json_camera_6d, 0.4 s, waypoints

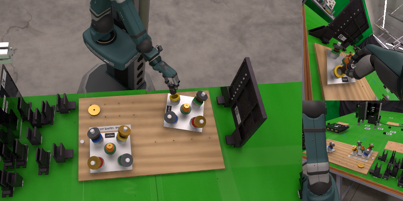R 101 -71 1554, 21 74 64, 71 33 -62, 25, tips 15 27 124, 22 66 125, 4 66 125. Base. Camera 1448, 6 -48 -88
{"arm": {"position": [0.101, -0.071, 1.554], "rotation": [0.675, -0.580, 0.456, 0.708, 0.335, -0.622], "gripper": 0.025, "thumb": [0.015, 0.027, 0.124], "index": [0.022, 0.066, 0.125], "middle": [0.004, 0.066, 0.125]}, "base": [0.000, 0.000, 0.000]}

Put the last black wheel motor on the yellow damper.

{"arm": {"position": [0.107, -0.064, 1.566], "rotation": [0.671, -0.585, 0.456, 0.711, 0.332, -0.620], "gripper": 0.010, "thumb": [0.016, 0.041, 0.120], "index": [0.021, 0.056, 0.122], "middle": [0.005, 0.061, 0.123]}, "base": [0.000, 0.000, 0.000]}
